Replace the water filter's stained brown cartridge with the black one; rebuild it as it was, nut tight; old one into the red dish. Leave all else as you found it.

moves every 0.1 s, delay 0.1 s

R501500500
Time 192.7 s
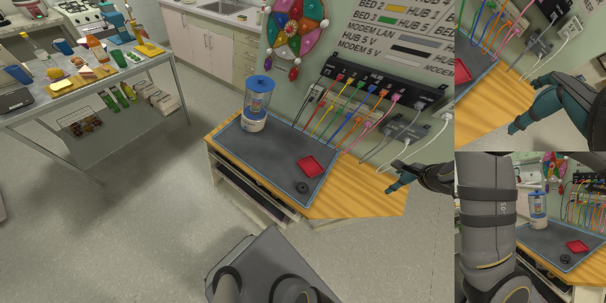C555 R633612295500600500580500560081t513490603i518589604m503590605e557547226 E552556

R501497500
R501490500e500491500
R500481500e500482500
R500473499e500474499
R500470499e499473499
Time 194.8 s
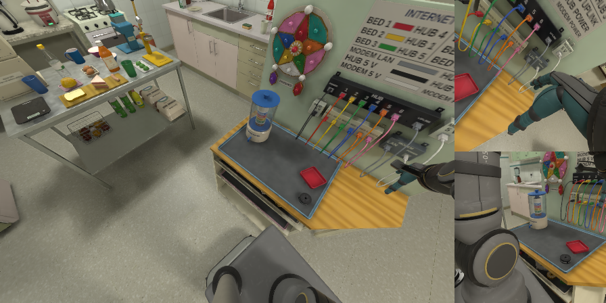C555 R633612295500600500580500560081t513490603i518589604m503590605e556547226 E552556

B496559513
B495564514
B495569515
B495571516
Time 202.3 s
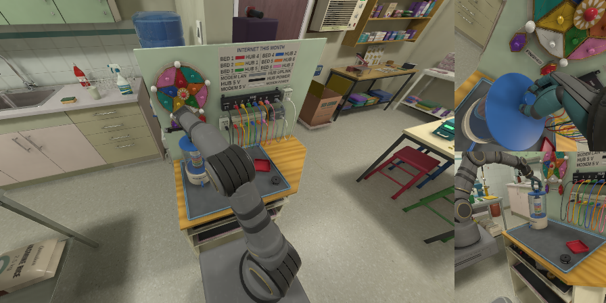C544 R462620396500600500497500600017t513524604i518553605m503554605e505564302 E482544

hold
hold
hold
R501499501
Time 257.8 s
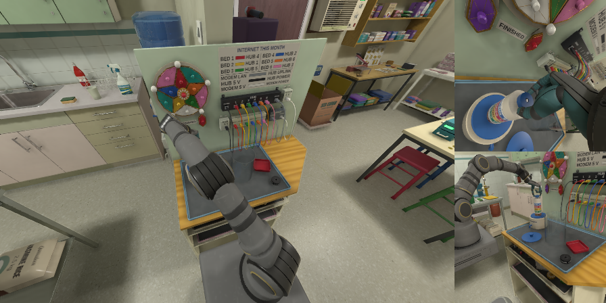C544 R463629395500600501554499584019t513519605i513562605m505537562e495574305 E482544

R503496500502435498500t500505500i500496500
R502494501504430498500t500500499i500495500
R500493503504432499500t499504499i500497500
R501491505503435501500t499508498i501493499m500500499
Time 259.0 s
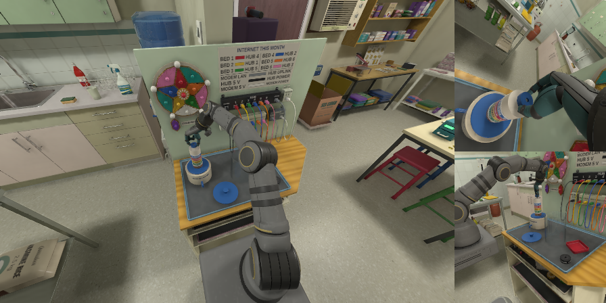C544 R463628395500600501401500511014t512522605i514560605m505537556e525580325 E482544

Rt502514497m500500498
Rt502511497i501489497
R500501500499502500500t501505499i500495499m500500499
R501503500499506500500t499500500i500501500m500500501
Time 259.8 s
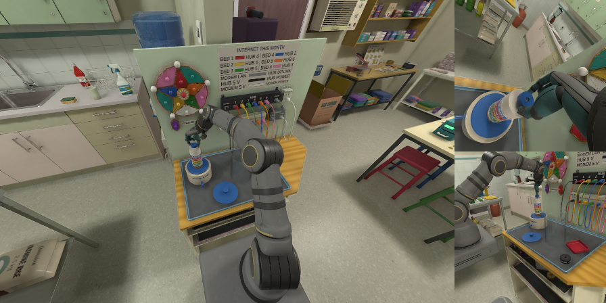C544 R463629395499600500410499543017t512520605i514562605m505537555e526574321 E482544

R499492502501568504500t501492500i500507500m500500504
R498493502502565502500t501494500i499506500m500500505
R498496501502564500500i499501500m500500505
R497499499502566499500
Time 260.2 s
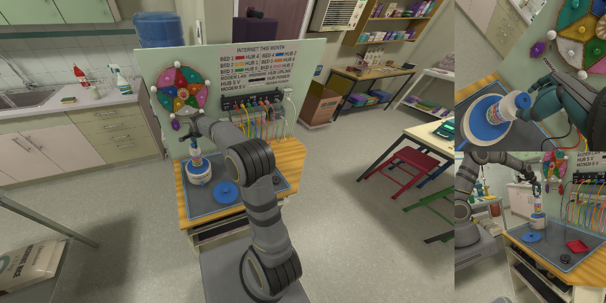C544 R463628396497600502469497595027t513513605i513569605m505536559e515563306 E482544

R498502497500569499500t500507500i500495500m500500503
R498505497498571499500t500506500i500495500
R499505497497545499500t500506500i500495500m500500501
R500504499498499499500t500505500i500495500
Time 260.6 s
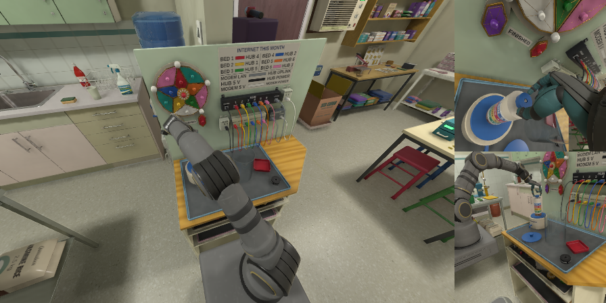C544 R463628395499600502548498588020t513518605i513564606m505536563e497570303 E482544

R502500500500457499500t500505500i500495500
R503496501502435498500t500505500i500494500
R501495501504430498500t499503499i500497499
R500493503504432499500t497507498i501492498m500500498
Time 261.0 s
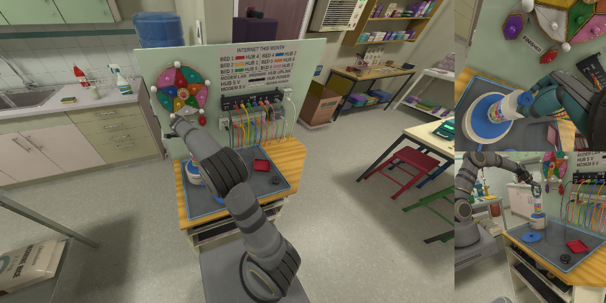C544 R463629395500600502506498600016t516521605i512561606m505536563e501566302 E482544

R500492505503434500500t495512496i503487497m500500497
R506493505502436502500t494512496
R509494504501436503500t492512497m500500497e554522543
R505496502499434502500t493513496i501492498m500500497
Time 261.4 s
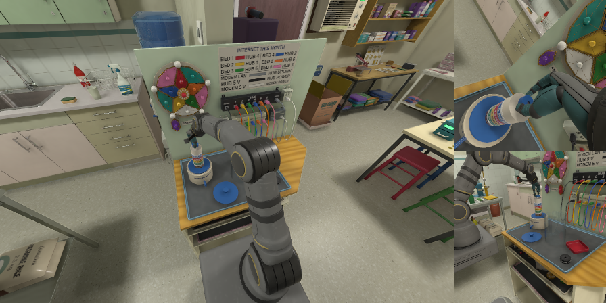C544 R463628396498600503427496568013t514521605i514556605m505536559e523565312 E482544

R499500501498434498500
R497503501498450497500t499512497m500500497
R498503501499472498500
hold
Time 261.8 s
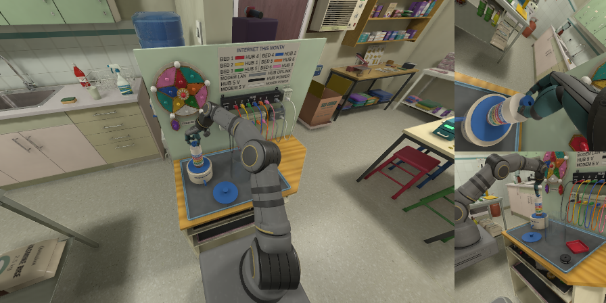C544 R463628395500600501401500515013t513520604i514556605m505536556e526578324 E482544

R500501501m500500498
hold
Rt499511498i501495499
R500501502499502500500t499505499i500498499
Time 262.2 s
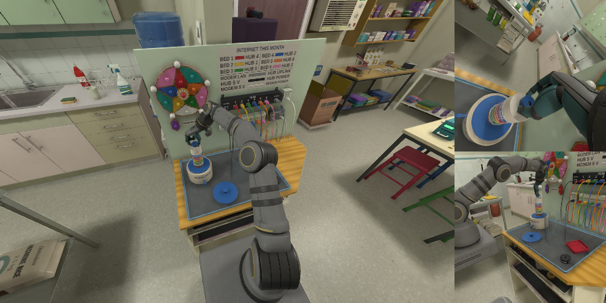C544 R463628395500600501401500511014t513520605i514556605m505537554e525580326 E482544

R500503502499506500500t500499500i500501500m500500501
R501503502500524501500
R503501502500545502500t500499500i500502500
R504497502501562504500t499499499i500503500
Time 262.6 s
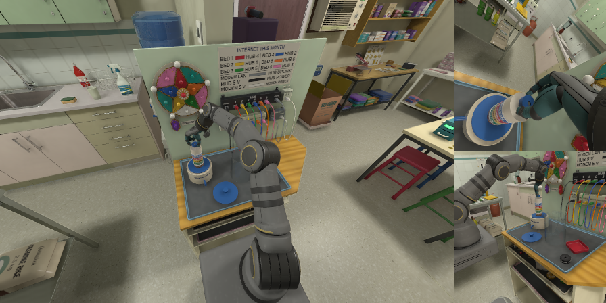C544 R463629395500600500404500527017t514517605i514557605m505536555e526578324 E482544

R501493502501568504500t499496499i500505500m500500501
R499492502502567504500t499494500i499508501m500500504
R498492502502564502500i499508500m500500505
R498496501502564500500i499504500m500500505
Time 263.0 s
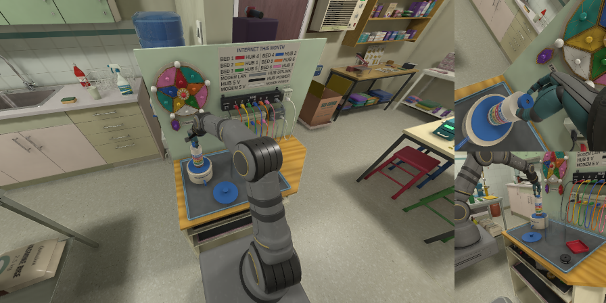C544 R464627396497600502460497592026t513513604i513566605m505536558e516563306 E482544

R498499499501566499500t500499500m500500504
R498503497500569498500t500507500i500495500
R499505497498571499500t500506500
R499506497497546499500t500505500i500495500
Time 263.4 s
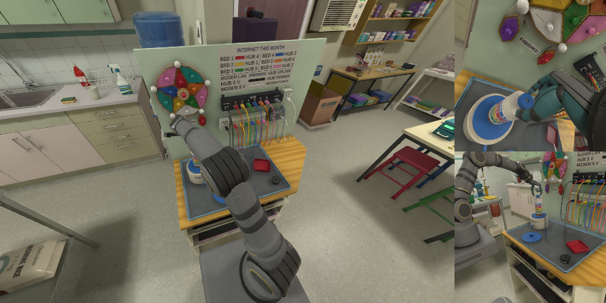C544 R463628396499600503539498592022t513516605i513565605m505536562e498570303 E482544

R499505499498500499500t500504500i500501500
R501502499499457498500t500504500
R502498499502434498500t500504500
R501495500504430498500t499504500
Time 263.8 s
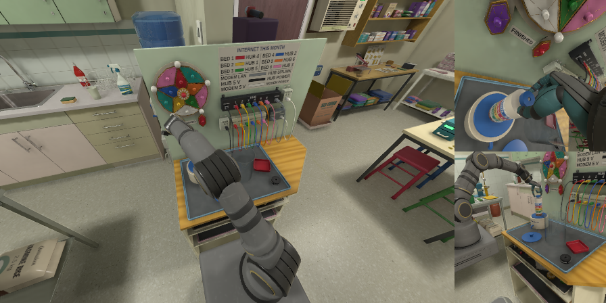C544 R463629395500600501526499596019t513520605i512566605m505536562e498570304 E482544

R499493503504432500500t499504500
R500493505503435500500t500504500
R504495505501437502500t500500499
R508497504501437503500t500505499i501495500
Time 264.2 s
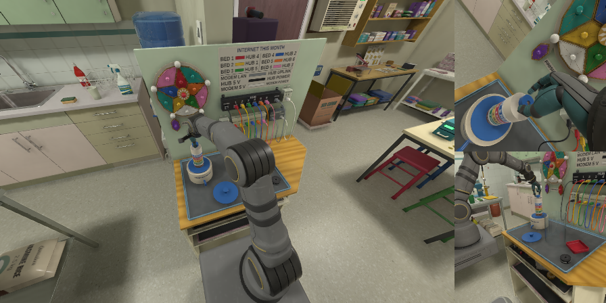C544 R463627396500600504448496585017t514521605i513566605m505536562e515563306 E482544

R505499502499436502500t498511497i501491499m500500498
R500501501497436498500t497514496i501488498m500500497
R498503501497450496500
R499503501498472497500t496512497i500493499m500500497
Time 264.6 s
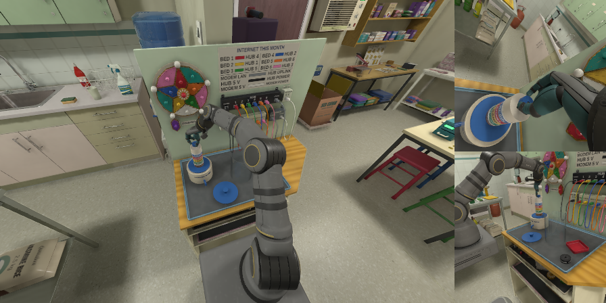C544 R463627396498600502403498526009t518526604i513558604m505536560e527573320 E482544

hold
Rt497511497i500495499m500500497
Ri501494498
R499501501499500500500t499510497i501493498m500500497
hold
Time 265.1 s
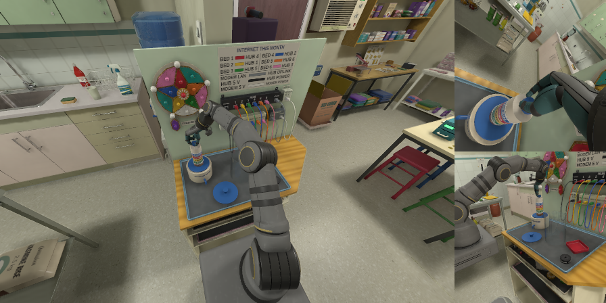C544 R463628395500600501401500511004t516530604i513555604m505536556e525580325 E482544

R500499501i501494499m500500498
R500498501m500501498
R500497500
Rm500501499
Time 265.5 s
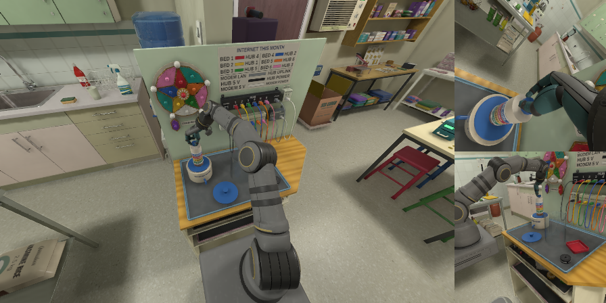C544 R463627396500600501401500510004t517530604i513554604m505537554e525580326 E482544

R500498500t498512496i500493498
R500500500500500500500
Rt499510497i501493498
hold
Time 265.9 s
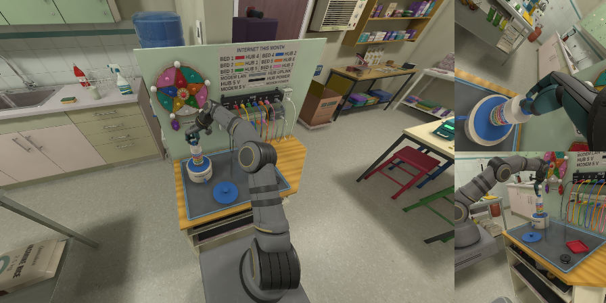C544 R463627395500600501401500510002t516532603i513554604m505538553e525580325 E482544

hold
Ri501492498
hold
R500501501499501500500t499506498i501495499
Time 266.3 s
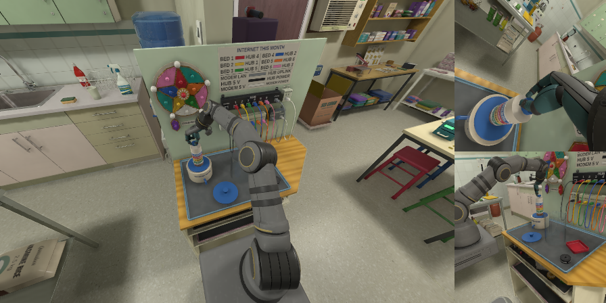C544 R463627395500600501401500510001t516532604i513554604m505538553e525580325 E482544

R501503501499504500500t500501500i500499500
R501505502499514500500t500499500i500501500
R503503503500535501500t499499500i500501500
R504500503501554503500t499498500i500502500
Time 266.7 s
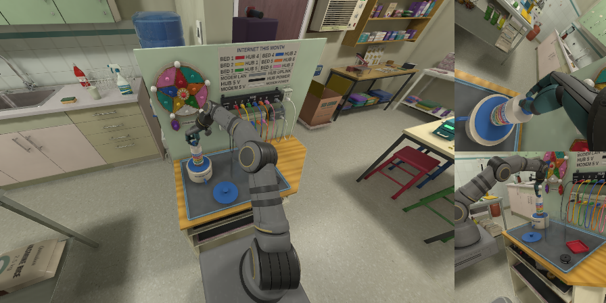C544 R463628396500600500402500520004t517530604i513555605m505538553e526576323 E482544

R503497504501567504500t499498500i500503500
R502495505501570504500t498487500i500508500m500499503
R502494506501568502500t497484500i499512500m500500505
R502494505502566501500i499511500m500500506
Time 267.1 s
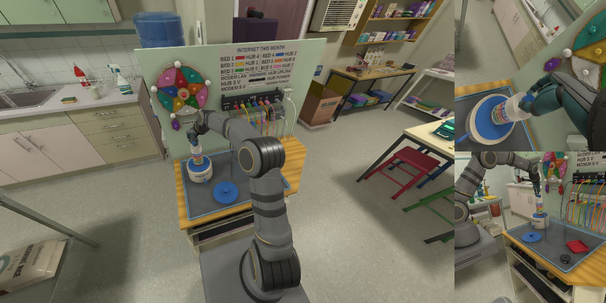C544 R463628396497600501435498576011t516527604i514562605m505537553e521565311 E482544

R500497501502567499500t498492500i499509500m500500505
R498500499502569499500t498506500i500496500m500499505
R499504498499570499500t499506500i500494500
R499505499498561500500m500500502
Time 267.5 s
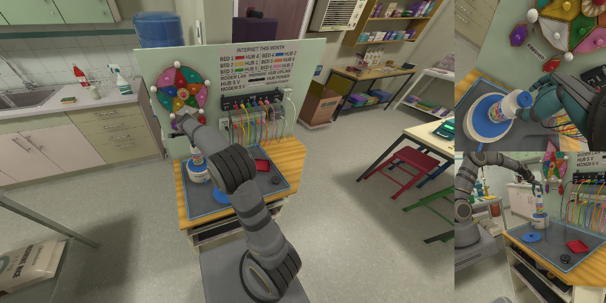C544 R463627397499600503510497599027t514515604i513572605m505537560e503566303 E482544

R501504500497521500500t500503500i500495500
R501502502499476499500i500495500
R503498502501442498500i500500501
R502496502503431498500t499502500i500502500
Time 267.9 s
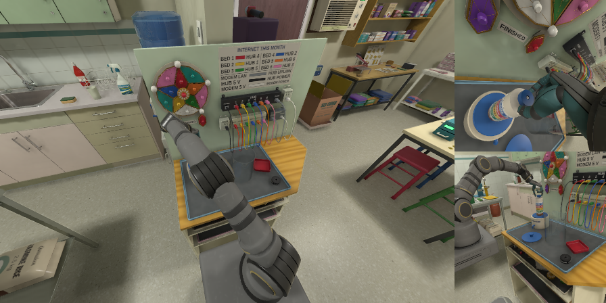C544 R464628397500600501545499589018t513521604i512565605m505537562e496573305 E482544

R500494503504430499500t500503500
R500492506503432500500
R504494506502434502500t500503500
R509496505501435503500t500502499i501496500
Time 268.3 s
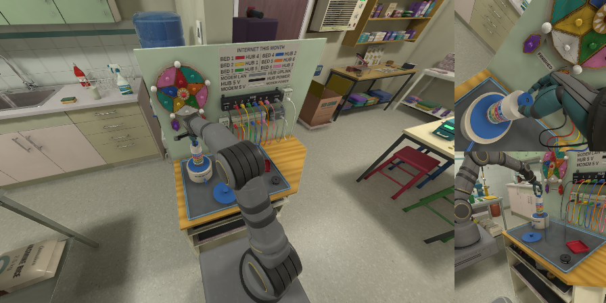C544 R463627398501600504464497593017t513522604i512567605m505537562e512564306 E482544

R508498504500437503500t499508498i501491499m500500498
R502499502498439500500t499512497i501488499m500500497
R496502500497445497500
R497503499497462497500m500500497
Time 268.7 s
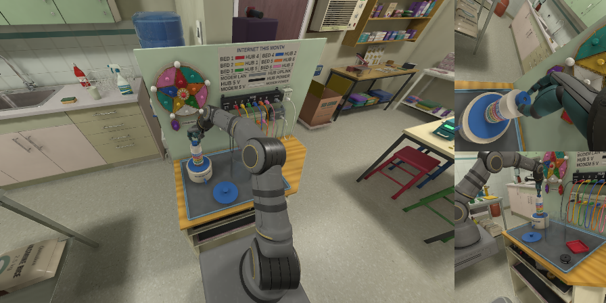C544 R464627399497600503410496543013t515524604i513562605m505537561e526573320 E482544

R498504498498481498500t500507499i501497500
Rm500500497
hold
Rt502509498i500496499
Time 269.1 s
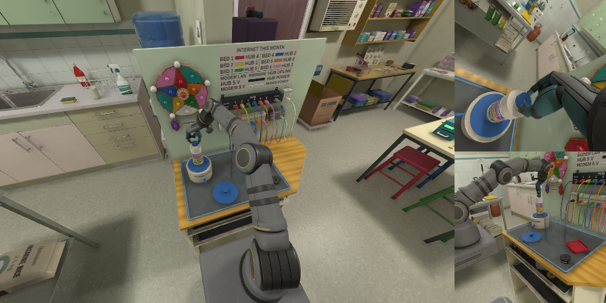C544 R464627399499600501401499511014t513523605i513561605m505537557e523584327 E482544

Rt501507498i500497499
R500505499499503500500t500502500i500499500
R500506499499509500500t500499500i500501500m500500501
R502506500499527501500t500499500i500502500
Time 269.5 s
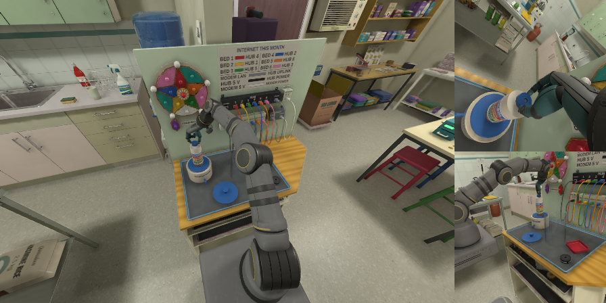C544 R464627399499600501401499512015t512522605i513562605m505537556e523583327 E482544

R503505500499547502500t501499500i501502500
R503499501499562503500t501498500i501503500
R501493501500568504500t501493500i500506501m500500501
R498492502501568503500t500492500m500500503
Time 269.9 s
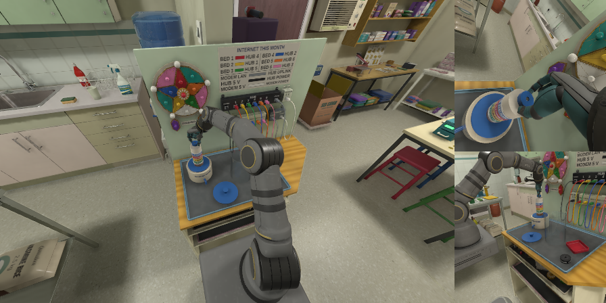C544 R464628399498600501422498562019t513519605i513565605m505537557e525571318 E482544

R497493502502567502500i499502500m500500504
R497496500502567500500i500498500
R498499498502568499500t500503500i500499500m500500503
R498502497500569498500t500506500i500495500
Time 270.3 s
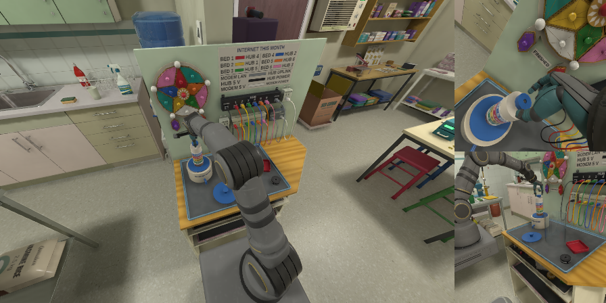C544 R464627399498600503491497600027t512513605i513567606m505537561e509564305 E482544

R499505497498568499500i500495500
R499505498497542499500t500505500i500494500
R500504500498497499500t500505500i500494500
R501500501500456499500t500505500i500496500
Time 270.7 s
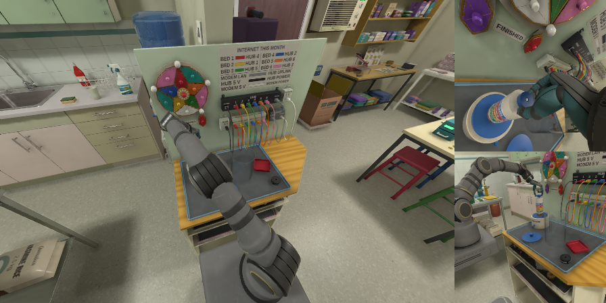C544 R464628398500600501555499584018t513519605i513562606m505536562e494576307 E482544

R502496500503434498500t500505500i500499500
R501494500504429499500t500503499i501495499
R500492503504431499500t497507498i502489498m500500498
R502492505503433501500t495510497i503483496m500500497
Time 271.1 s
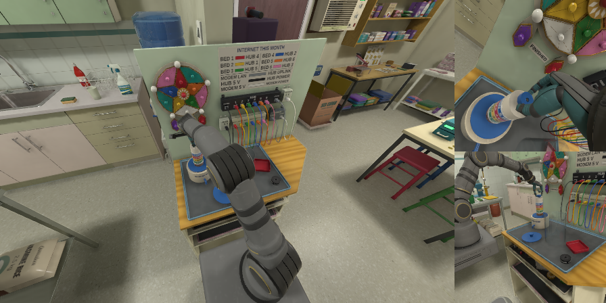C544 R463628398500600503474497597014t518522605i512560606m505536562e510564305 E482544

R507494505502434502500t494511497
R510495503501434504500t490512496i502488497m500500497
R505497501499437502500
R500500501498440498500t496512496m500500497
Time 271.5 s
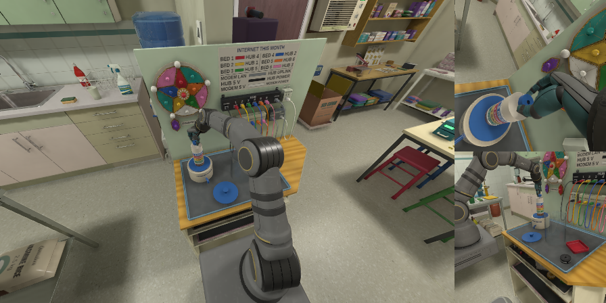C544 R464627399497600503419496558014t513521605i513558605m505536559e523567314 E482544

R498502501498453496500t499512497
R499503501498472497500
Rt500513497i501491498m500500497
R500502501499497500500
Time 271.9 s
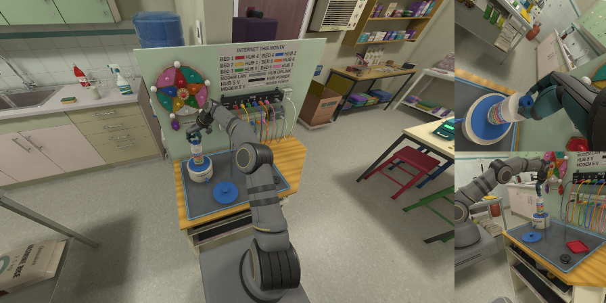C544 R464627398500600501401500512014t512520604i514556605m505536556e523583327 E482544

hold
hold
R500503501500503500500t500507499i500496499
R501505501500509500500t500501500i500501500
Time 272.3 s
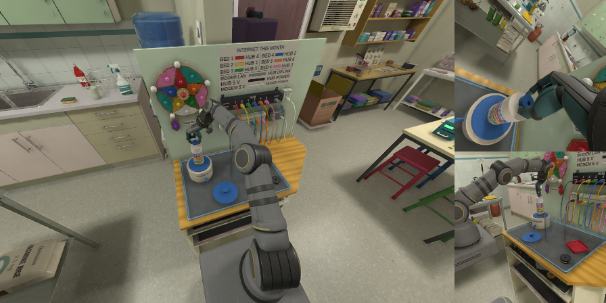C544 R464628398500600501401500511015t512519605i514556605m506537554e523584327 E482544

R503504502500528501500t500499500m500500501
R505502502499547502500t499499500i500502500
R505498502500562503500t499498500i500502500
R502495503500568504500t499497500i500503500
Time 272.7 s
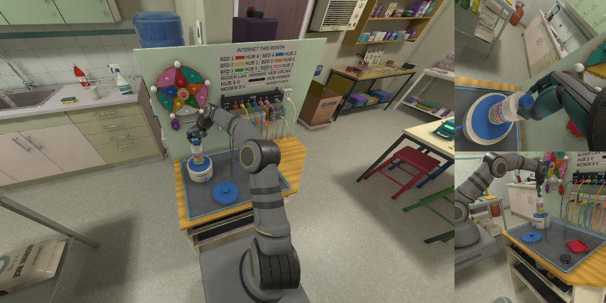C544 R464629399499600500416499554018t512518605i514560605m505537555e525571318 E482544

R500493503501568503500t500494500i499506500m500500503
R498493503502566502500i499506500m500500505
R497496500502566500500t501497500i499505500m500500505
R497500498502568499500t501504500i499499500m500500505
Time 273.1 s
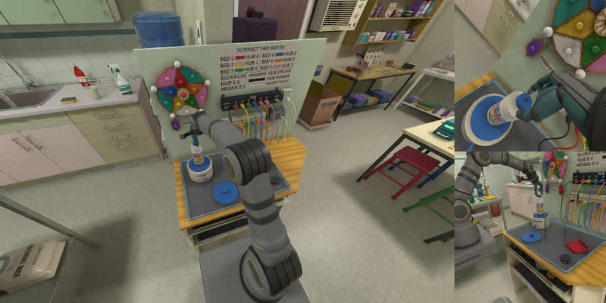C544 R464627399497600502471497596026t512513605i513566605m505536558e514564308 E482544

R498503497500569498500t501507500i500495500
R499505497498568499500i500495500
R499506497497541499500t500505500i500495500
R500505499498496499500t500505500i499500500
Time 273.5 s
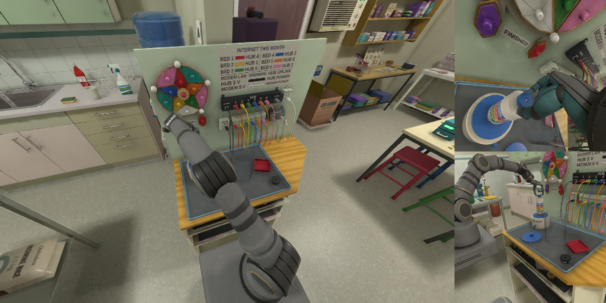C544 R464628399500600502554498584019t513519605i513564606m505536562e494576307 E482544

R502501500499456499500t500505500
R502498499502434498500t500505500
R500495500503429499500t500501499i501497499
R499493503504430499500t500505498i502491499m500500499
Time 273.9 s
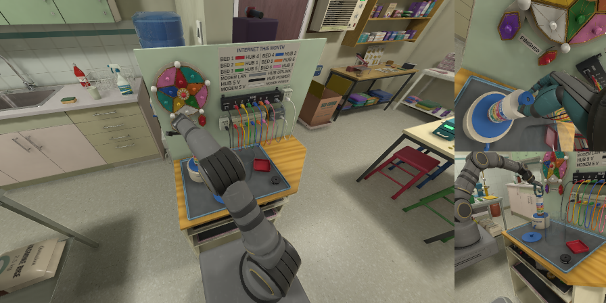C544 R464628399500600502506498600016t513522605i512565605m506536562e500569305 E482544

R501492505503433501500t500509497i502487498m500500497
R505495503502434502500t501512497i502487498
R507498502501435503500t502514496i501490498m500500497
R504500501499438501500m500500497
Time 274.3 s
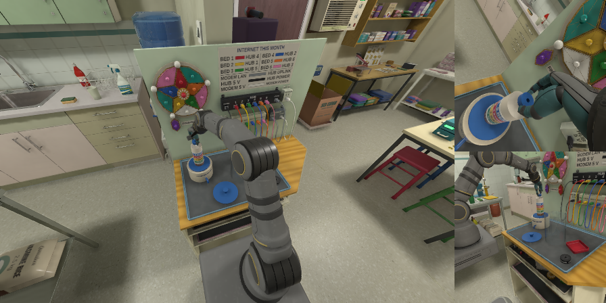C544 R465627399499600504432496573014t513522604i513560605m506536560e519565311 E482544

R498501500498442498500
R496503499497453496500i501489498m500500497
R497503498498471497500
hold
